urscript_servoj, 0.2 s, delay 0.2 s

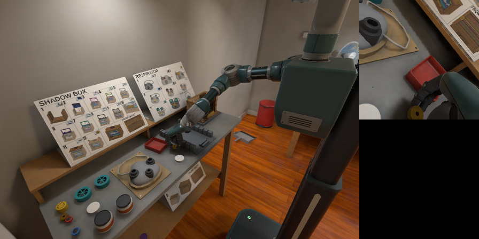R joints 79 6 -110 89 -141 56 -100, 519 173 872, 1 1 -100, 89 45 1, 18, tips 15 31 124, 24 64 125, 7 64 125, -10 41 60, -21 40 54. Torso joints 755. Base. Camera 24 702 1447, 56 -66 -50, -77 -63 -4
servoj([1.3821, 0.1105, -1.9189, 1.5614, -2.4689, 0.9743, -1.7472])
rq_move(207)
set_thumb([0.015, 0.031, 0.124])
set_index([0.024, 0.064, 0.125])
set_middle([0.007, 0.064, 0.125])
set_ring([-0.010, 0.041, 0.060])
set_little([-0.021, 0.040, 0.054])
set_torso([0.755])
set_base([0.000, 0.000, 0.0000])

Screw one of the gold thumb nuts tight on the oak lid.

servoj([1.5257, 0.1429, -1.8408, 1.6768, -2.3274, 1.0688, -1.7781])
rq_move(246)
set_thumb([0.016, 0.043, 0.120])
set_index([0.023, 0.056, 0.123])
set_middle([0.006, 0.059, 0.123])
set_ring([-0.010, 0.042, 0.057])
set_little([-0.021, 0.040, 0.053])
